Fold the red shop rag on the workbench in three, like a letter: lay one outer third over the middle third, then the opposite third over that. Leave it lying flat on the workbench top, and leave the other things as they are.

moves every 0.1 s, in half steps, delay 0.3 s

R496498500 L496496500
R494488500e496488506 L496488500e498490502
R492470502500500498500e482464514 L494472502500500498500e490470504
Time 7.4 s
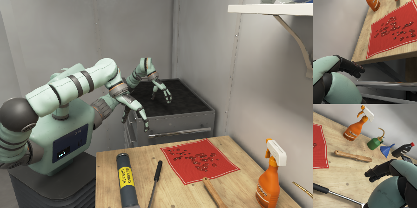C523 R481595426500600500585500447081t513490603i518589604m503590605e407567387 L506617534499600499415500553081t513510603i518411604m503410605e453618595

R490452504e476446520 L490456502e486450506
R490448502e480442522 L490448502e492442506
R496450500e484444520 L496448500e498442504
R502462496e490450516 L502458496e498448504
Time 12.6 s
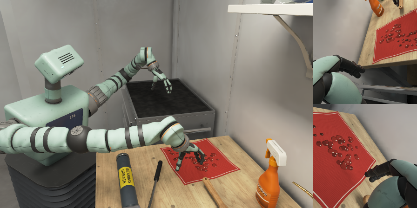C523 R529636422500600500589500546081t513490603i518589604m503590605e437601411 L506603534499600499415500553081t513510603i518411604m503410605e450599597

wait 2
L498498498
L502502496498500500500
L506506494494500502500e510508496
L510512490492500504500e514516496
L514516486492500504500e518516494
L518520484490500506500e522520492
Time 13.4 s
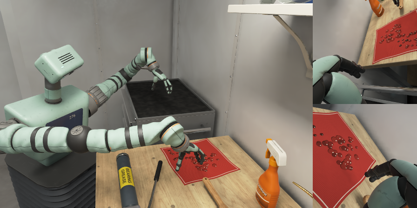C523 R529636422500600500589500546081t513490603i518589604m503590605e437601411 L506603534499600499415500553081t513510603i518411604m503410605e450599597

L520524478488500506500e526524490
L522528472488502508500e530528488
L525530466488502508500e534524483
L527532458488502508500e536522481
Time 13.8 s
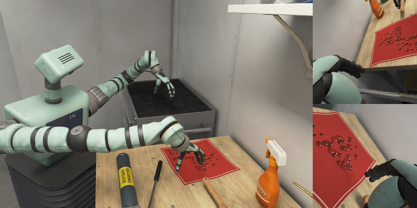C523 R529636422500600500589500546081t513490603i518589604m503590605e437600411 L510608531495600492415500553081t513510603i518411604m503410605e454603595

L529534452488504508500e542524477
Re500502500 L529534446488504508500e544524471
L529534440490504508500e545522467
L527534434492506506500e547514463
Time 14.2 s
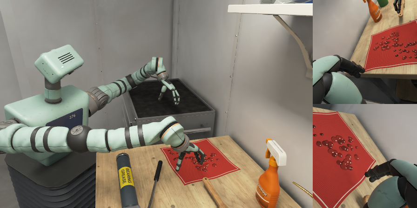C523 R529636422500600500589500546081t513490603i518589604m503590605e437600411 L516615523487598483416499555081t513510603i518411604m503410605e461609592

L525532430494506506500e547508461
L523530428496506504500e547506459
L521528426498506502500e549502453
L521524426500506500500e547494451
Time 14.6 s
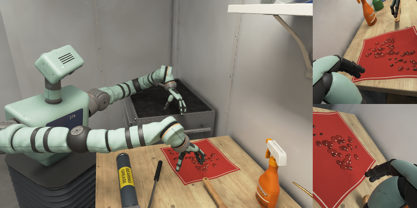C523 R530636422500600500589500546081t513490603i518589604m503590605e437600411 L522624509480595478419496558081t513510603i518411604m503410605e471613585

L519520430502504498500e541486455
L517518436504504496500e539480453
L519514442506504494500e535474453
L519510450506504492500e529470458
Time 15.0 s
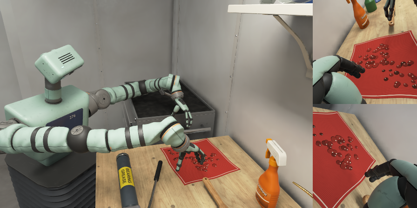C523 R530636422500600500589500546081t513490603i518589604m503590605e437601410 L528631491476595479422494563081t513510603i518411604m503410605e483610573

L517508458508502490500e525468460
L519504466510500490500e521464462
L522498476510498488500e516462468
L522496484510498488500e512464472
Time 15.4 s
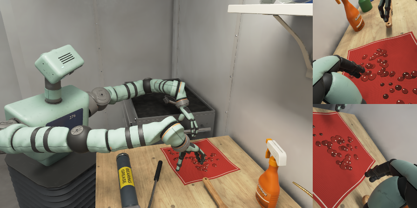C523 R530636422500600500589500546081t513490603i518589604m503590605e437600411 L532635480478596484424494565081t513510603i518411604m503410605e488605566

L522494492508498488500e510464476
L522492496508498488500e502466476
Re502504502 L520490502508498488500e504470480
L518488504508496490500e500474486
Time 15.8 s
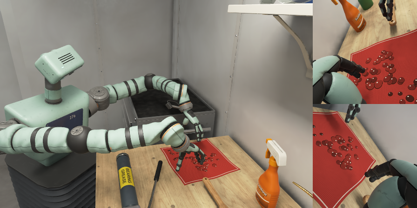C523 R530636422500600500589500546081t513490603i518589604m503590605e437600411 L538636474486599491423495564081t513510603i518411604m503410605e491597559

R492498498 L516488504506496492500e502478484
L514488506506498492500e500480488
L508490506504498492500e500490494
L504490504e502492492
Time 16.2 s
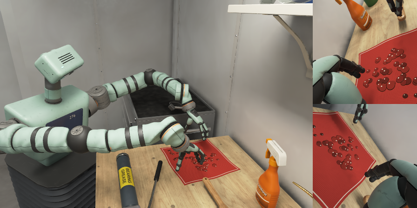C523 R529636422500600500589500546081t513490603i518589604m503590605e437601411 L543635475495600497421498562081t513510603i518411604m503410605e491589556

L500494502
L498496500
hold
hold
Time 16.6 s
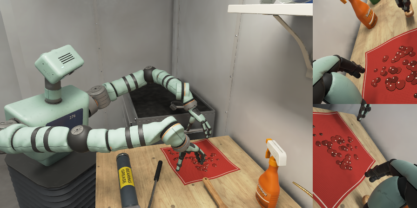C523 R530635422500600500589500546081t513490603i518589604m503590605e437600412 L547633476499600500420500561081t513510603i518411604m503410605e490586555

hold
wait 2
L494494500
L494492500
hold
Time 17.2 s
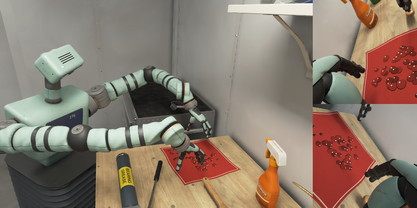C523 R530636422500600500589500546081t513490603i518589604m503590605e437600412 L547633476500600499420500561081t513510603i518411604m503410605e490586555

hold
hold
Rt500504501i500496501m500496500 L522508472496482498500t500496501i500504501m500504500
Rt500510501i500490501m500490500 L547518445490466498500t500490501i500510501m500510500
Rt500511501i500488501m500488500 L557522433488460500500t500489501i500512501m500512500
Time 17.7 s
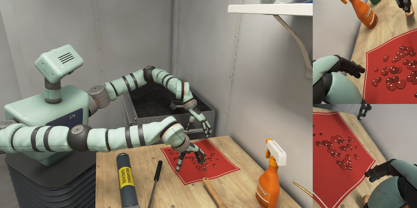C523 R530636422500600500589500546081t513490603i518589604m503590605e437600412 L546633476500600499420500561081t513510603i518411604m503410605e490585555

R492500500t500513500i500488500m500488500 L557522433486460498500t500487500i500512500m500512500
R492510504496494494500t500511500i500489500m500488500 L557522435486460496500t500489500i500511500m500512500
R492522510490488486500t500512500i500489500m500488500 L555522437486458498500t500488500i500511500m500512500
R492528510488486484500t500513500i500489500m500488500 L555522437486458498500t500487500i500511500m500512500e514526394
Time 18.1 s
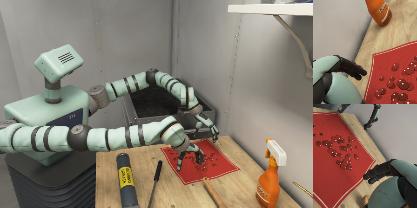C523 R530636422500600500589500546070t513498605i518580606m503581605e437600412 L555636466500600494410502543070t513502605i518420606m503419605e495587543

R492530510490486484500t500504500i500499500m500499500 L555522435486460496500t500496500i500501500m500501500e506532386
R494530510490486486500t501516498i500491499m500496499 L555522435486460496500t501484498i500509499m500504499e496544372
R496526510490486486500t500501500i500496500m500496500 L551520441488462498500t500499500i500504500m500504500
R496516508494492492500t500503500i500495500m500495500 L529512464492476498500t500497500i500505500m500505500
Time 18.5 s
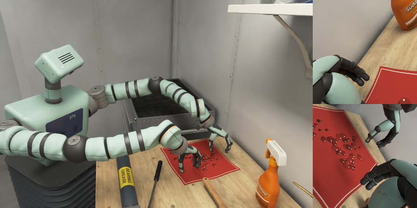C523 R530640423508599493585497553044t513511605i518567606m504567605e436606403 L568642452503599484401505513043t513489605i518433606m503433605e499592523

Rm500498500 L506504488496490496500m500502500
Rt501514497i500491498m500497499 Lt501486497i500509498m500503499
Rt499500500i500499500m500498500 Lt499500500i500501500m500502500
Ri500501500 Lt500502500i500499500
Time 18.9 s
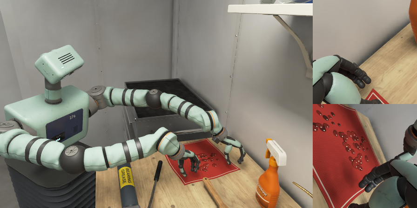C523 R531647425517598488580493560031t513518604i518561605m504563605e434611399 L579646440508597477401505488031t513482604i518439605m504437605e497601499

Rt499493501 Lt499507501
R494496496 L492498500
R492494496
R492494498 L492496502
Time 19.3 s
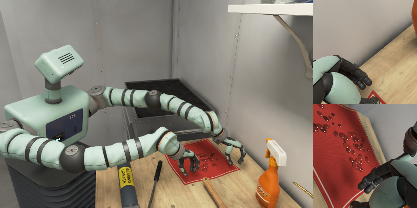C523 R530646425517598488580493560025t513522604i518558605m504561605e434611399 L579646440510597477401507487025t513478604i518442605m504439605e496601498

hold
hold
R496514500500496498500 L496510500500494502500
R496528502500492498500 L498524500500490502500
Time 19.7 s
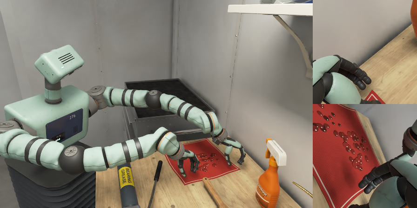C523 R530646425517598488580493560030t512518604i518560605m504560605e434611398 L579647440510597477401507487030t513482604i518440605m504440605e497601499

R496528500500494498500 L496526498500492500500
R494522500 L494520500
R494516500 L492514504
R494512500 L492510504
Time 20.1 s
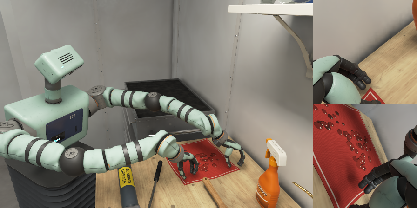C523 R530650425518598488578493563030t512518604i518560605m504560605e434614399 L580650440510597477402506483030t513482604i518440605m504440605e496603496

R494506500 L492504502
hold
Rt502499501
Rt503499501 L496502500
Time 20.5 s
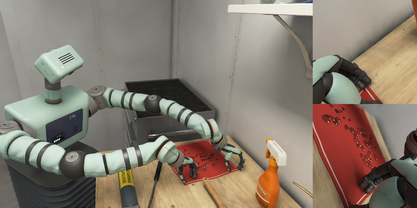C523 R530654425519597488577492563030t512518604i518560605m504560605e434616399 L580654439510597477402506482030t513482604i518440605m504440605e496606495

Lm500499500
hold
Rt503502500i500497500m500497500 Lt499499500i500503500m500502500
R502504502t502505500i500495500m500495500 L492502498t499496500i500505500m500504500
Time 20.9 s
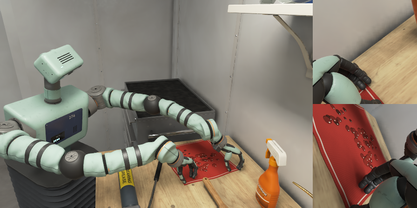C523 R530654425519597488577493563029t511519604i518560605m504560605e434616399 L579654440510597477402506482029t513481604i518440605m504440605e495606495

R506504504 L488502498502500498500
R508504506i500495500m500495500 L486500498i500505500m500504500
R508504506t501505500i500495500m500495500 L486500498500500498500t500498501i500505500m500504500
R504504506t501505500i500495500m500495500 L486500498500500496500t500498501i500505500m500504500
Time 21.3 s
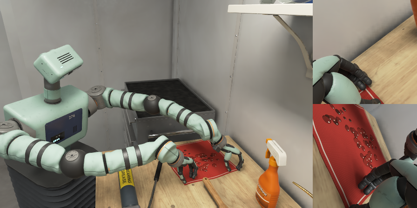C523 R530654425519597488577493563025t511519605i518557605m504557605e434616400 L579654439511597478402506482023t513478604i518443605m504442605e495606495

R502504506502498498500t501505500i500495500m500495500 L488500500i500505500m500504501
R502502504t502506500i500495500m500495500 L490500498t499498500i500505500m500504500
R502504504t503506500i500495500m500495500 L490500498t499498500i500505500m500505500
R502504504t502507500i500495500m500495500 L490500500t499497500i500505500m500505500
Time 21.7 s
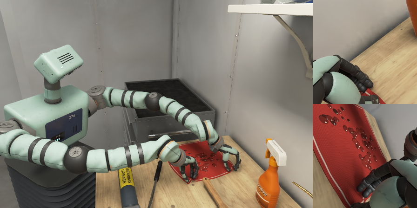C523 R532654427519597488577493564017t510522605i518552605m504552605e435615403 L577654439513597478402509481013t513473604i518448605m504446605e497604499

R502504506t502507500i500494500m500495500 L492500500t500497500i500506500m500504500
Rt503508500i500494500m500495500 L492500500i500506499m500504500
R500504504t503508500i500494499m500495500 Lt500497500i500506498m500504500
Rt503508499i500495498m500495499 Lt500497500i500506498m500504500
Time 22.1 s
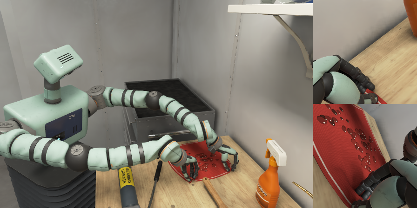C523 R533654427519597489576492564007t510526605i518546606m504546605e436615406 L575654439513597478402509481005t513470604i518454606m504451605e497603500

Rt503509499m500495500 Lt500496500i500504499m500504500
Ri500499500m500498499 L496500498t500495500m500504500
R496502500498498498500t503513497i499496499m500497498 L496498500500502500500t500499500m500504501
R494494504482486494500t504520493i499491496m501494496 L496490502498504500500m500505500
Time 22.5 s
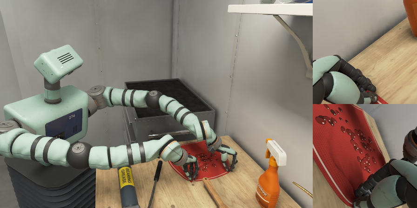C523 R534654428520597489577492564000t510530606i518541605m503542606e436614408 L575654439513597478402509481000t513469605i518458605m504455605e497602501

R490484508464470489500t504523491i498488495m501492496 L496480506494506500500i499502499m500506500
R484476512450454481500t504520492i498490495m501493496 L496472512490508500500t500489497i499506498m500502498
R480476514448444477500t503514495i497493497m500494497 L494470514488510500500t501483494i498509496m500503497
R484486508466462485500t502512497i497495498 L492478510t502478492i498512495m500504496
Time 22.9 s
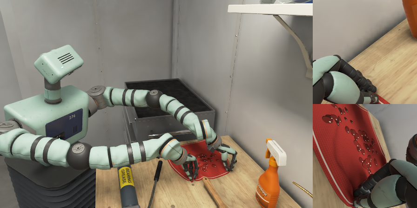C523 R534653428524595481571497570000t511532606i519541605m504542606e436614407 L575653439513596477402509483000t513470605i518459605m504458606e498602502

Li498513494
Rt503513496
R496498500502500500500
hold
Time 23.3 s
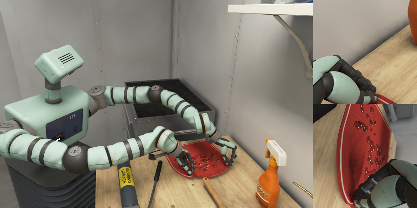C523 R532650430544582464547514587000t511533606i518541605m504542606e435614402 L575648441511595470401508488000t513468605i519459605m503459605e499599509

L496496500
hold
R496496498
hold
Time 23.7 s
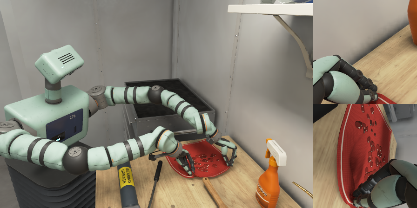C523 R532650430543583464547513587000t511532606i518541605m504542606e435614402 L575649441511595470401507488000t514467605i520459605m503460604e499599509

hold
hold
R494496502
hold
L496496502
